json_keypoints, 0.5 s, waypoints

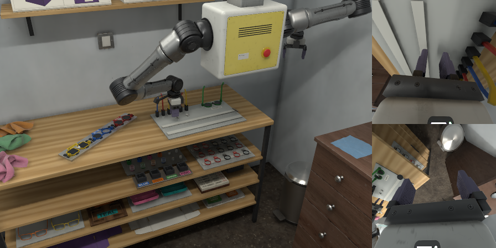R 240 -520 306, 0 0 -100, -57 -82 0, 94. L 301 186 66, 1 -1 -100, 99 -17 1, 29. Base. Camera -1198 810 959, 78 -36 -51, -42 -91 0
{"right": {"points": [240.6, -520.6, 426.0, 273.0, -473.6, 306.0, 207.8, -567.2, 306.0]}, "left": {"points": [299.9, 187.0, 186.0, 324.7, 181.8, 66.2, 276.7, 189.9, 65.8]}, "base": [0.0, 0.0, 0.000]}

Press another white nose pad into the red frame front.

{"right": {"points": [241.0, -520.5, 426.1, 273.5, -473.4, 306.2, 208.3, -566.9, 306.0]}, "left": {"points": [334.0, 149.8, 171.9, 357.7, 144.3, 51.9, 310.4, 155.8, 51.9]}, "base": [0.0, 0.1, 0.000]}
